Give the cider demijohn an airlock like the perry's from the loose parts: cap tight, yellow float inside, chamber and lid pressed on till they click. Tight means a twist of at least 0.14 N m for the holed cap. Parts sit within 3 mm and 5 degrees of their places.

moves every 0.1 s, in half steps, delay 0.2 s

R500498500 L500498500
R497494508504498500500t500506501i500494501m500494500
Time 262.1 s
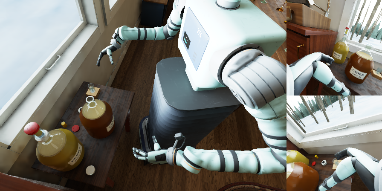C554 R453648416497547412409535522081t513490603i518589604m503590605e547625467 L510653302454553572583497555081t513510603i518411604m503411605e620610280

R492490519512494503500t500511501i500489501m500488500
R484486532519490506500t500511501i500488501m500488500
R479480544525488507500t500505500i500496500m500495500
R476478550529486507500t500504500i500496500m500495500
R476476550531484508500t500504500m500498500
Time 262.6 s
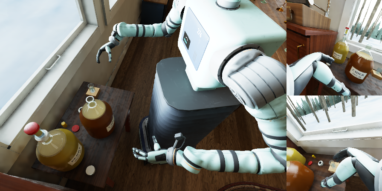C554 R450646423500559419406528520065t513500605i518577606m503578605e543621473 L510653302454553572583497555081t513510603i518411604m503411605e620610280

R476476550531484508500t500514500i500491500m500495499
R476478550531484508500t500503500i500499500m500499500
R476478550531484508500t500499500e471472521
R476476550531484508500
R478476550531484508500
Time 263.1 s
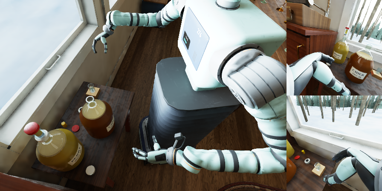C554 R443641438506580441402516512055t513507605i518573606m503575605e534612481 L510653302454553572583497555081t513510603i518411604m503411605e620610280

R478478550531486510500
R476478550531484510500
R478480550531484508500
R478478548531486508500
R478478548531486508500
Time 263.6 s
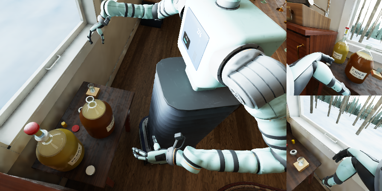C554 R436637453506595468400506500058t513504605i518575606m503575605e527603486 L510653302454553572583497555081t513510603i518411604m503411605e620610280

R479478546531484510500
R481482544529486507500
R484484536523488507500
R489488527518492504500e494496499
R494490513510496503500
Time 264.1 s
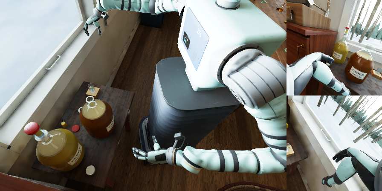C554 R430632466501600495401501487058t513504605i518575606m503575605e523597488 L510653302454553572583497555081t513510603i518411604m503411605e620610280

R498494504
R500496500502500500500
hold
hold
hold
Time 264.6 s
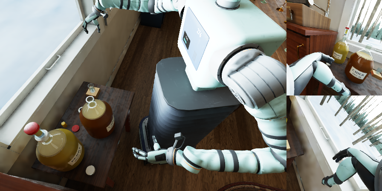C554 R429631469500600500401500485058t513504605i518575606m503575605e523597488 L510653302454553572583497555081t513510603i518411604m503411605e620610280

hold
R504494498
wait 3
B499500503
B497499511
B493497523
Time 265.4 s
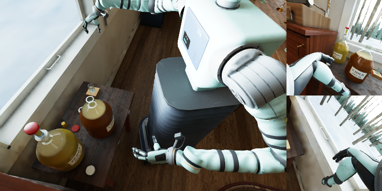C554 R429631468500600500401500485058t513504605i518575606m503575605e523597488 L510653302454553572583497555081t513510603i518411604m503411605e620610280

B490495534
B487494543
B484493553
B482491561
B481490567
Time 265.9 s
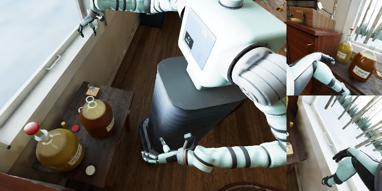C554 R423631454500600500404500473058t513504605i518575606m503575605e512597484 L523653299446553566576497565081t513510603i518411604m503411605e638609293

R500498500 B480490572
B478490575
B478489576
B478489576
B478489573
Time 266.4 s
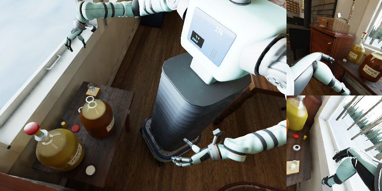C554 R416631419500600500415500448058t513504605i518575606m503575605e492597472 L554653297430553549555497583081t513510603i518411604m503411605e667610323

B480490570
B482491565
B483492557
B485493549
B488495540
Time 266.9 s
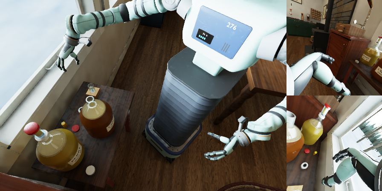C554 R418631385500600500432500427058t513504605i518575606m503575605e478597457 L584653304420553528531497595081t513510603i518411604m503411605e685610358

B492496529
B495497518
hold
hold
hold
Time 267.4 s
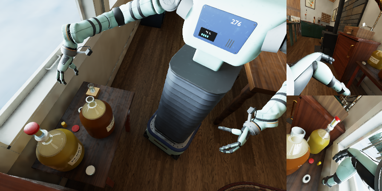C554 R422631370500600500441500419058t513504605i518575606m503575605e473597450 L596653310417553518520497598081t513510603i518411604m503411605e689610372

hold
hold
hold
R502502500 L502502500
R502514500e491498507 L502514500e507508489
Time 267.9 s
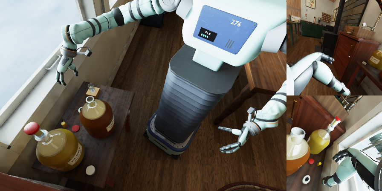C554 R422631370500600500441500419058t513504605i518575606m503575605e474597450 L596653310417553519520497598081t513510603i518411604m503411605e689610372

R500528500e484502512 L502528500e510518483
R500542500e485514510 L500540500e508528481
R500550498500500500500e487520509 L500550500e506530479
R502548498e489524507 L502548500502500500500e504532482
R502540500e489522507 L502542500e504530486
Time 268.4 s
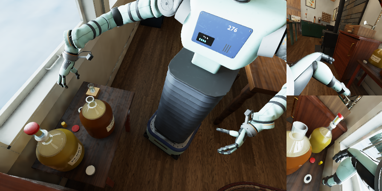C554 R421640370500600501441500420058t513504605i518575606m503575605e471600452 L596661310417553519520497598081t513510603i518411604m503411605e691615367

R502536502e489520505 L502536500500500500500e501530490
R502536502500500498500e489520505 L502536500e501530490
R502536502e489520505 L502536500e501530490
R502534500e489516505 L500538500e501530490
R502530500e487510505 L500536500e501528488
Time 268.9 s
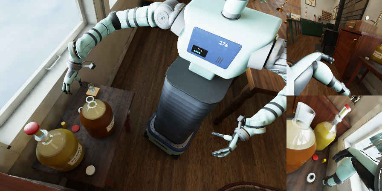C554 R421653370501600501441501420058t513504605i518575606m503575605e468606454 L596674310417553519520496598081t513510603i518411604m503411605e692623364

R502522500500500502500e487502507 L502524500e503524494
Re487488507 L502510500498500502500e502516500
R502494502498500500500 L502500500e502506500
L502496502e500500498
Le500498498
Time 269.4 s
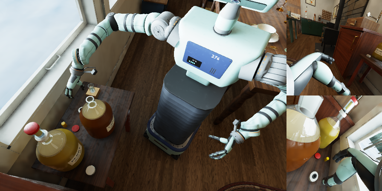C554 R421659370500600501441500420058t513504605i518575606m503575605e465605456 L596681309417553519520497598081t513510603i518411604m503411605e692629363

hold
hold
R500512498
R496530500
R492550499
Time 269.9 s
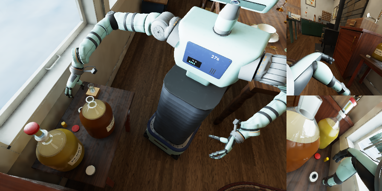C554 R421659370500600500441500420058t513504605i518575606m503575605e465607455 L596681310417552519520497598081t513510603i518411604m503411605e692628363

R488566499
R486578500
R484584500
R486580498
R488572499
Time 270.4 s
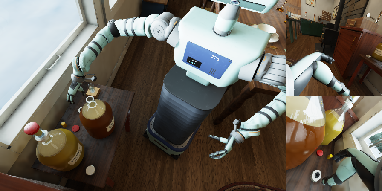C554 R418677370501600500441501419058t513504605i518575606m503575605e467620450 L596680310417553519520497598081t513510603i518411604m503411605e692628363

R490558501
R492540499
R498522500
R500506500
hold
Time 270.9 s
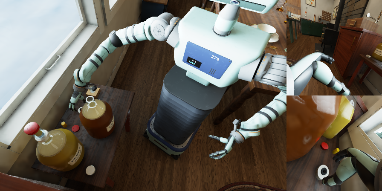C554 R415694369501600500441501419058t513504605i518575606m503575605e469628444 L596681310417553519520497598081t513510603i518411604m503411605e692628363

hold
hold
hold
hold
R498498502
